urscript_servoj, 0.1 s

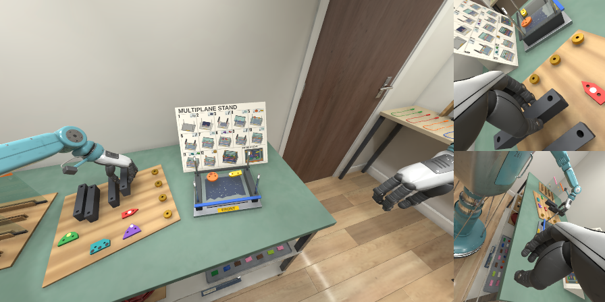R joints 85 82 -69 102 125 -87 -71, 383 -369 232, 0 0 -100, -3 100 0, 26, tips 16 26 125, 24 67 126, 6 68 126. L joints 89 63 -98 67 118 -59 -62, 524 434 81, -9 13 -99, -55 82 16, 19, tips 15 -28 125, 24 -61 126, 6 -63 125. Torso joints 311. Base. Head 4 39. Camera 152 6 557, 77 6 -63, 7 -100 0
servoj([1.4750, 1.4337, -1.2077, 1.7728, 2.1846, -1.5139, -1.2379]) # right
rq_move(185) # right
set_thumb([0.016, 0.026, 0.125]) # right
set_index([0.024, 0.067, 0.126]) # right
set_middle([0.006, 0.068, 0.126]) # right
servoj([1.5511, 1.0941, -1.7075, 1.1772, 2.0532, -1.0241, -1.0734]) # left
rq_move(205) # left
set_thumb([0.015, -0.028, 0.125]) # left
set_index([0.024, -0.061, 0.126]) # left
set_middle([0.006, -0.063, 0.125]) # left
set_torso([0.311])
set_base([0.000, 0.000, 0.0000])
set_head([0.0717, 0.6877])

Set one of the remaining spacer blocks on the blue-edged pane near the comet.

servoj([1.6128, 1.0958, -1.6998, 1.2820, 1.9951, -1.0521, -0.9592]) # left
rq_move(243) # left
set_thumb([0.017, -0.051, 0.117]) # left
set_index([0.022, -0.049, 0.122]) # left
set_middle([0.005, -0.053, 0.121]) # left
set_base([0.000, 0.000, 0.0004])
set_head([0.0733, 0.6885])
